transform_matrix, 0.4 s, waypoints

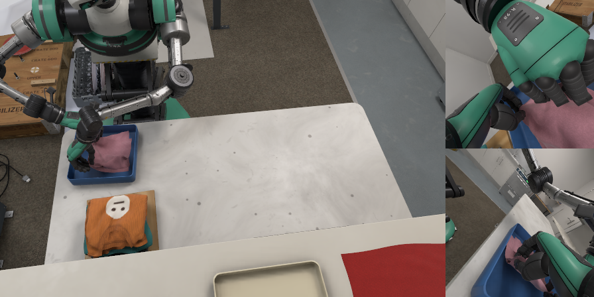R 471 -87 58, 14 20 -97, -3 98 20, 0, tips 16 44 122, 20 58 125, 4 57 124, -12 53 122, -28 54 110. L 591 -92 57, 20 20 -96, -2 98 20, 0, tips 16 -45 122, 19 -60 126, 4 -57 125, -13 -52 122, -28 -55 109. Base. Camera 1228 280 1093, -53 8 -85, 12 99 2
right matrix: -0.990 -0.027 0.140 0.471 0.002 0.980 0.199 -0.087 -0.142 0.197 -0.970 0.058; gripper: 0.000; thumb: 0.016 0.044 0.122; index: 0.020 0.058 0.125; middle: 0.004 0.057 0.124; ring: -0.012 0.053 0.122; little: -0.028 0.054 0.110
left matrix: -0.980 -0.017 0.197 0.591 0.024 0.979 0.202 -0.092 -0.196 0.202 -0.959 0.057; gripper: 0.000; thumb: 0.016 -0.045 0.122; index: 0.019 -0.060 0.126; middle: 0.004 -0.057 0.125; ring: -0.013 -0.052 0.122; little: -0.028 -0.055 0.109
base: 0.000 0.000 0.000

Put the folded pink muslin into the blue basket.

right matrix: -0.990 -0.028 0.141 0.471 0.002 0.979 0.203 -0.094 -0.143 0.201 -0.969 0.051; thumb: 0.019 0.067 0.110; index: 0.020 0.041 0.118; middle: 0.004 0.051 0.121; ring: -0.012 0.053 0.121
left matrix: -0.978 -0.020 0.209 0.590 0.024 0.978 0.208 -0.100 -0.208 0.209 -0.956 0.051; thumb: 0.019 -0.070 0.109; index: 0.020 -0.041 0.118; middle: 0.004 -0.049 0.122; ring: -0.013 -0.053 0.122; little: -0.028 -0.054 0.109
